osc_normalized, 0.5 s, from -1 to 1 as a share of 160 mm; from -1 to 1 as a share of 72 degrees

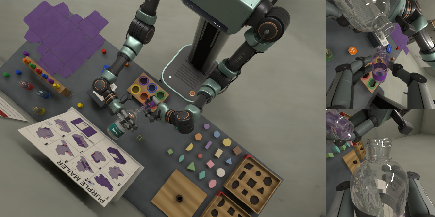R 667 50 292, 21 98 -1, 16 -3 99, 11, tips 0 -18 143, 12 10 143, -12 9 142. L 552 30 253, 11 -77 -63, -64 -54 54, 30, tips 0 23 144, 12 -24 146, -12 -24 146. Base. Camera 659 202 1303, -13 -10 -99, -62 78 0

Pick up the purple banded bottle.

[-0.019, -0.003, -0.027, -0.005, -0.025, 0.011, 1.00, 0.000, 0.000, 0.000, 0.000, 0.000, 0.000, 0.000, 0.000, 0.000, 0.000, 0.000, 0.000, 0.000, 0.000, 0.000, 0.75, 0.000, 0.000, 0.000, 0.000, 0.000, 0.000, 0.000, 0.000, 0.000, 0.000, 0.000, 0.000]
